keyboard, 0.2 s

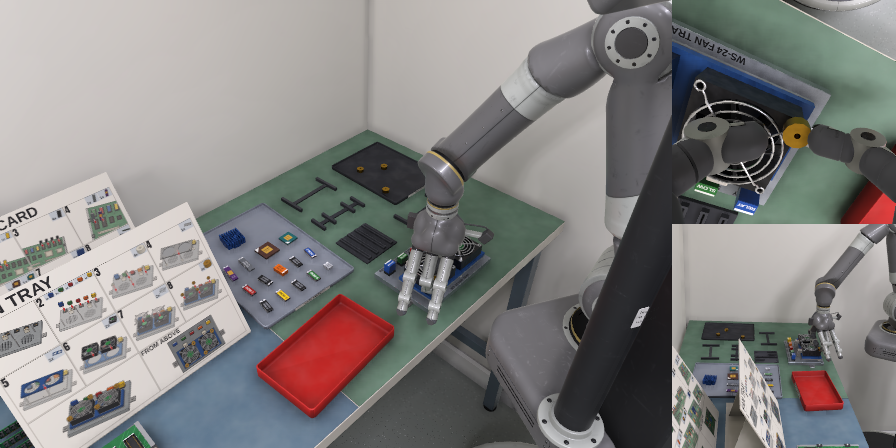R 186 815 824, 0 100 0, -41 0 -91, 26, tips 0 -23 158, 30 124 157, 0 26 162, -30 124 157. Base. Camera 885, -2 63 78, 100 3 0

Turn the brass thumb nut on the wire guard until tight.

> a4 w17 x5 middle 0 -1 -1
